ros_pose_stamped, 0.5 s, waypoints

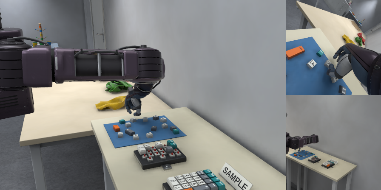R 500 80 25, 0 0 -100, -7 100 0, 11, tips 15 23 90, 14 57 92, 5 36 62, -8 34 55, -18 33 50. Base. Camera -20 -859 428, 50 82 -29, 85 -53 -4
pose: {position: {x: 0.5002, y: 0.0799, z: 0.0253}, orientation: {x: 0.035, y: -0.999, z: 0.000, w: 0.001}}
gripper: {position: 0.0111}
thumb: {thumb_x: 0.0147, thumb_y: 0.0228, thumb_z: 0.0902}
index: {index_x: 0.0145, index_y: 0.0567, index_z: 0.0919}
middle: {middle_x: 0.0052, middle_y: 0.0363, middle_z: 0.0625}
ring: {ring_x: -0.0083, ring_y: 0.0338, ring_z: 0.0552}
little: {little_x: -0.0179, little_y: 0.0330, little_z: 0.0499}
base: {forward: 0.0000, left: 0.0000, turn_left: 0.000}

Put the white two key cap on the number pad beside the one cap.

pose: {position: {x: 0.4997, y: 0.0795, z: 0.0037}, orientation: {x: 0.035, y: -0.999, z: 0.000, w: 0.000}}
thumb: {thumb_x: 0.0148, thumb_y: 0.0227, thumb_z: 0.0902}
index: {index_x: 0.0144, index_y: 0.0569, index_z: 0.0912}
middle: {middle_x: 0.0045, middle_y: 0.0364, middle_z: 0.0621}
ring: {ring_x: -0.0084, ring_y: 0.0338, ring_z: 0.0560}
little: {little_x: -0.0177, little_y: 0.0331, little_z: 0.0500}
